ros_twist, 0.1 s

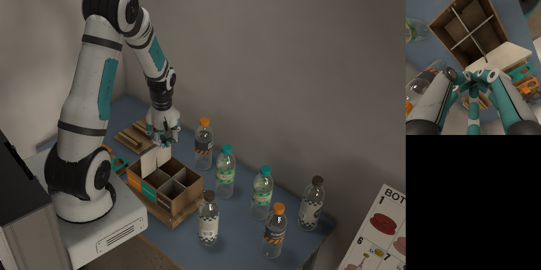R 439 228 199, 1 -1 -100, -18 98 -1, 10, tips 0 -13 145, 12 -5 145, 7 11 145, -7 11 145, -12 -5 145. Base. Camera -215 -757 1294, 47 57 -67, 78 -62 2

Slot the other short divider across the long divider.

twist: {linear: {x: -0.008, y: 0.003, z: -0.084}, angular: {x: 0.00, y: 0.00, z: 0.00}}
gripper: {position: 0.007}
thumb: {thumb_x: 0.000, thumb_y: 0.000, thumb_z: 0.000}
index: {index_x: 0.000, index_y: 0.000, index_z: 0.000}
middle: {middle_x: 0.000, middle_y: 0.000, middle_z: 0.000}
ring: {ring_x: 0.000, ring_y: 0.000, ring_z: 0.000}
little: {little_x: 0.000, little_y: 0.000, little_z: 0.000}
cmd_vel: {linear: {x: 0.000, y: 0.000}, angular: {z: 0.00}}
